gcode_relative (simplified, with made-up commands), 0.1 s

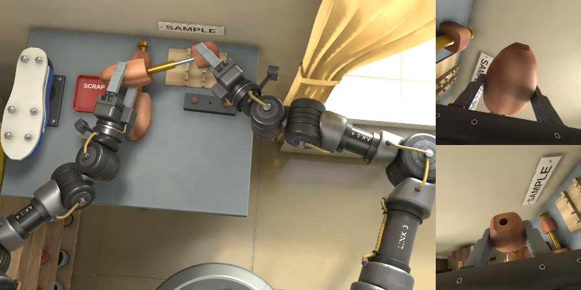R 709 -113 188, 86 46 -23, -15 -21 -97, 49. L 711 63 150, 89 -45 -3, 14 21 97, 70. Base. Camera 255 -38 1286, 22 -6 -97, -20 -98 1

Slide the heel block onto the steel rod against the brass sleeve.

T1 G91 G1 X0.0 Y0.0 Z0.0 A0.0 B0.0 C0.0 S39.6
T2 G91 G1 X0.0 Y0.0 Z0.0 A0.0 B0.0 C0.0 S60.5
